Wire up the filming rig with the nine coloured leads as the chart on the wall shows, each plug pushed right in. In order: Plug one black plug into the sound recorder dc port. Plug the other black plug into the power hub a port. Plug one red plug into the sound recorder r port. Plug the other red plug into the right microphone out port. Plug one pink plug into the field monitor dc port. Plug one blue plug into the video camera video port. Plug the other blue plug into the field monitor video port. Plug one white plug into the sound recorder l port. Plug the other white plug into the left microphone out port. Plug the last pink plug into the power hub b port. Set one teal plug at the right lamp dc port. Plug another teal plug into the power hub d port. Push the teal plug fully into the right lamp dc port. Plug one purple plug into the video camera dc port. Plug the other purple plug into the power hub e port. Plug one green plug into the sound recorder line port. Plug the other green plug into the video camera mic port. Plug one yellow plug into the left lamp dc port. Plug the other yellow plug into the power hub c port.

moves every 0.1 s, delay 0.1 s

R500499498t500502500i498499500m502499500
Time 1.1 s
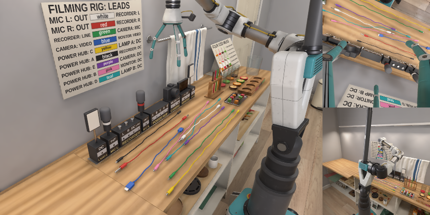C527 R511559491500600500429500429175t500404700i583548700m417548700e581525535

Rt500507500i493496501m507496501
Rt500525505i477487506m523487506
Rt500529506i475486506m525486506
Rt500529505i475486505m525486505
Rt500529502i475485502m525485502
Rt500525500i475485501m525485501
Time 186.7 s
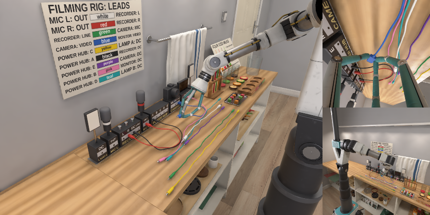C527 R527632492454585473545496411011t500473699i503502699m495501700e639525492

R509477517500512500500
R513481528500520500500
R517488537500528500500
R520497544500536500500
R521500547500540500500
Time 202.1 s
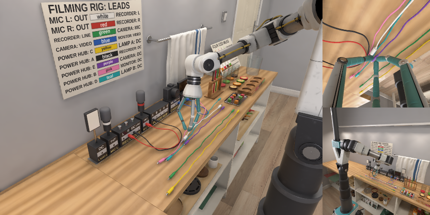C527 R530632461493596475589495454007t500485699i506503700m494503700e620531493

R493516493518503494500
R492519493520504494500
R494518495515503496500
R497515496
R502509498
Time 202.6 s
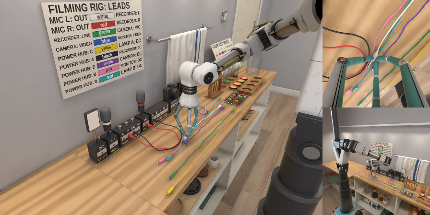C527 R528640460500600498586500449007t500485699i506503700m494503700e609537490

R505505497501500500500
R508501495
R511500492t500499501
R514500491t500500501
R515500490
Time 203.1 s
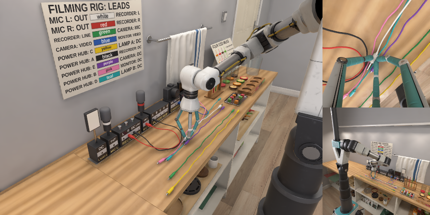C527 R531642458499600500586500449008t500483700i506503700m494503700e612538490

R515501491t500503500
R513501491t500504500
R508501495t500506499
R501501498t500506498
R495501502t500503499
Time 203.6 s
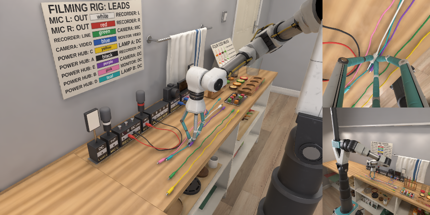C527 R535642456499600500586501449006t500486700i506503700m494503700e614538490

R490500505t500500498m501499499
R489500506t500497500i500497499m502497499
R489498505t500496500i500495498m503494498
R494493503t500496501i501494498m503494498
R498487501499500500500t500498501m502496499
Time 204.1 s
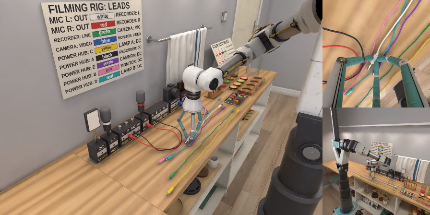C527 R531642458500600500586500449007t500483699i506502699m495502699e611538490

R503480501492500502500t500501501i499501500m500501500
R507477501485500505500t500502500i499504501m499503501
R509479503482501507500t500503500m499503501
R509483503482501507500i499502501
R505489501t500501500m500501500
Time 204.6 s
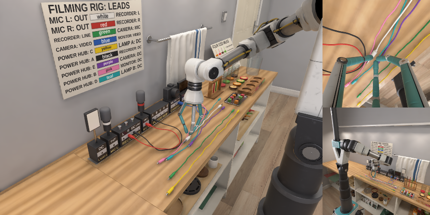C527 R533634458494598483586496449007t500484700i506503699m494502699e622531493

R502494500494500502500
hold
hold
hold
Rt500497499
hold
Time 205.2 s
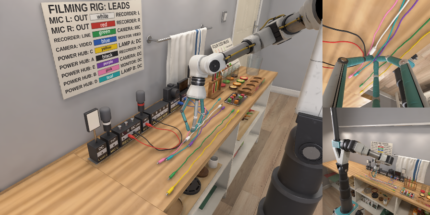C527 R534632458491596475586495449007t500485700i506503700m494503700e624530493

Rt500497500
Rt500495500
Rt500495500
Rt500495500
Rt500494500
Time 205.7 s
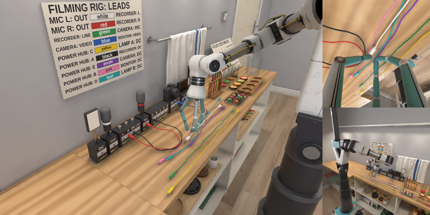C527 R534632458491596475586495449011t500478699i506503700m494503700e624530493

Rt500494501
Rt500496500
hold
hold
hold
R502503503500501500500
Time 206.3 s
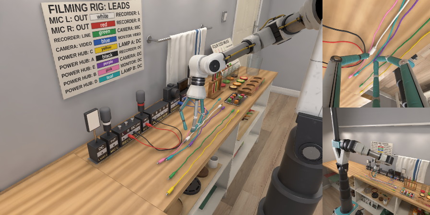C527 R534632458491596475586495449016t500471699i506503700m494503700e624530493

R505506508500503500500
R509511514500504500500
R511515519500505500500
R511517518500505500500
R508517514501504500500
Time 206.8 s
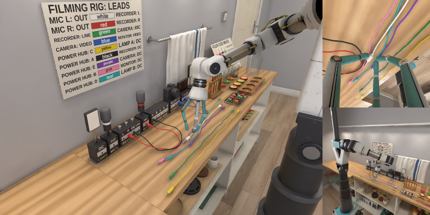C527 R537636464490596475583494445016t500471699i506503700m494503700e627530493

R504516507
R502514502501501500500
R500510498
R499506497
R497502493
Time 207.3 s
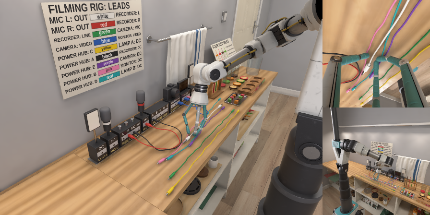C527 R538643467489596476582495442015t500472699i506503700m494503700e628532492

R495501489
R493501485
R492501485i499500499
R492501484i499499499e491502500
R493501485
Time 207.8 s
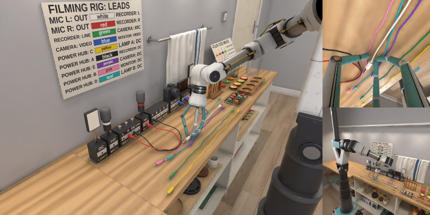C527 R535643463489597477581496442015t500472699i506503699m494503700e625534492

R493501486
R494502488i500500501
R496502491
R498503493
Ri500501500
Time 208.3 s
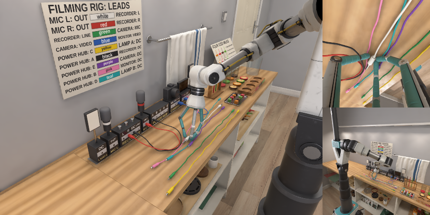C527 R533643459488597477581496442014t500473698i506503700m494503700e623534491

hold
Ri500502500
hold
Ri500502500
hold
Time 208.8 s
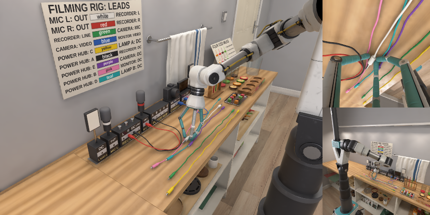C527 R532643459488597477581496442014t500473698i505503699m494503700e622535491

Rt500500501i498499500m503499500
Rt500502501i497497500m505498500
hold
Rt500503501i496497500m506497499
Rt500503501i495497500m506497499
